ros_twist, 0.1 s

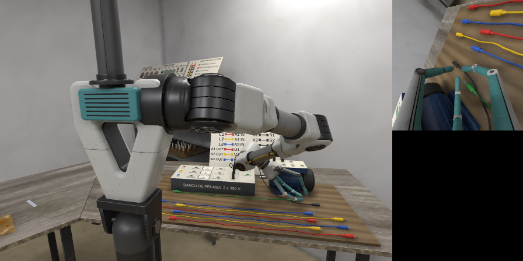R 556 -499 956, -3 -77 -63, 2 63 -77, 24, tips 0 -19 200, 16 9 199, -16 9 199. Base. Camera -462 -307 1461, 94 26 -21, 26 -97 -3

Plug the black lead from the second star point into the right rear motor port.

twist: {linear: {x: 0.000, y: 0.000, z: 0.000}, angular: {x: 0.00, y: 0.00, z: 0.00}}
gripper: {position: 0.024}
thumb: {thumb_x: 0.000, thumb_y: 0.000, thumb_z: 0.000}
index: {index_x: 0.000, index_y: 0.000, index_z: 0.000}
middle: {middle_x: 0.000, middle_y: 0.000, middle_z: 0.000}
cmd_vel: {linear: {x: 0.000, y: 0.000}, angular: {z: 0.00}}
